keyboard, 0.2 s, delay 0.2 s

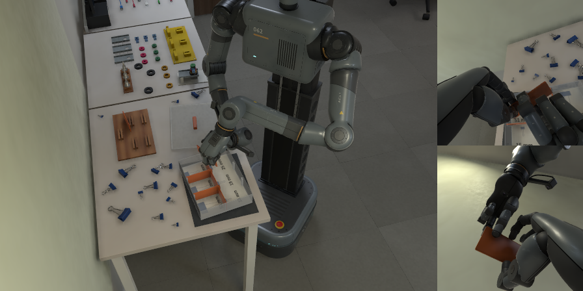R -83 1181 1024, -72 16 -68, -16 -99 -6, 26, tips 18 18 108, 27 75 109, 6 45 63, -14 43 56. L -56 1163 993, 6 98 18, 72 -16 68, 0, tips 17 -39 123, 24 -54 125, 6 -54 124, -13 -40 64. Base. Camera 1383, -2 74 67, 100 3 0

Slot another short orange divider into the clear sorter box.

R> thumb 0 -4 1 index 1 4 1 L> ring 0 0 -3
